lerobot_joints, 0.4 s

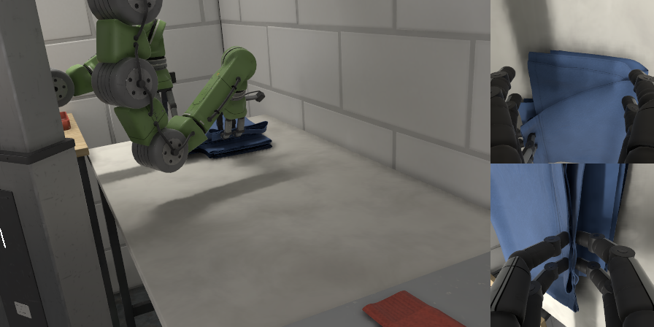R joints 14 -11 20 116 164 132 -99, 465 -163 69, 37 44 -82, -53 -62 -57, 2, tips 18 -8 148, 18 9 148, -18 8 148, -18 -9 148. L joints -30 -29 89 56 112 157 11, 404 13 110, 0 0 -100, 65 76 0, 126, tips 19 74 147, 18 -74 147, -18 -74 147, -18 74 147. Torso joints 673. Base. Camera -718 -906 452, 81 48 -33, 48 -87 -9
{"right_j1.pos": 14.5, "right_j2.pos": -11.5, "right_j3.pos": 20.2, "right_j4.pos": 115.6, "right_j5.pos": 163.6, "right_j6.pos": 132.4, "right_j7.pos": -98.7, "right_grip.pos": 1, "right_thumb_x.pos": 18.2, "right_thumb_y.pos": -8.4, "right_thumb_z.pos": 147.5, "right_index_x.pos": 18.4, "right_index_y.pos": 9.3, "right_index_z.pos": 148.0, "right_middle_x.pos": -18.4, "right_middle_y.pos": 8.1, "right_middle_z.pos": 147.5, "right_ring_x.pos": -18.4, "right_ring_y.pos": -9.2, "right_ring_z.pos": 148.1, "left_j1.pos": -29.8, "left_j2.pos": -29.2, "left_j3.pos": 89.2, "left_j4.pos": 56.2, "left_j5.pos": 111.9, "left_j6.pos": 157.3, "left_j7.pos": 11.2, "left_grip.pos": 100, "left_thumb_x.pos": 18.6, "left_thumb_y.pos": 73.7, "left_thumb_z.pos": 146.7, "left_index_x.pos": 18.4, "left_index_y.pos": -74.2, "left_index_z.pos": 146.6, "left_middle_x.pos": -18.4, "left_middle_y.pos": -73.8, "left_middle_z.pos": 146.7, "left_ring_x.pos": -18.4, "left_ring_y.pos": 74.2, "left_ring_z.pos": 146.9, "t1.pos": 672.8, "forward.pos": 0.0, "left.pos": 0.0, "turn_left.pos": 0.0}

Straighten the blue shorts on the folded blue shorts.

{"right_j1.pos": 14.9, "right_j2.pos": -11.9, "right_j3.pos": 20.2, "right_j4.pos": 115.9, "right_j5.pos": 163.6, "right_j6.pos": 132.6, "right_j7.pos": -99.2, "right_grip.pos": 0, "right_thumb_x.pos": 18.3, "right_thumb_y.pos": 24.7, "right_thumb_z.pos": 125.8, "right_index_x.pos": 18.4, "right_index_y.pos": -36.7, "right_index_z.pos": 113.2, "right_middle_x.pos": -18.4, "right_middle_y.pos": -36.3, "right_middle_z.pos": 114.1, "right_ring_x.pos": -18.4, "right_ring_y.pos": 36.3, "right_ring_z.pos": 113.7, "left_j1.pos": -29.8, "left_j2.pos": -29.2, "left_j3.pos": 89.2, "left_j4.pos": 56.2, "left_j5.pos": 111.9, "left_j6.pos": 157.3, "left_j7.pos": 11.2, "left_grip.pos": 100, "left_thumb_x.pos": 18.6, "left_thumb_y.pos": 74.1, "left_thumb_z.pos": 146.6, "left_index_x.pos": 18.4, "left_index_y.pos": -73.7, "left_index_z.pos": 146.7, "left_middle_x.pos": -18.4, "left_middle_y.pos": -73.7, "left_middle_z.pos": 146.8, "left_ring_x.pos": -18.4, "left_ring_y.pos": 74.1, "left_ring_z.pos": 147.0, "t1.pos": 672.9, "forward.pos": 0.0, "left.pos": 0.0, "turn_left.pos": 0.0}
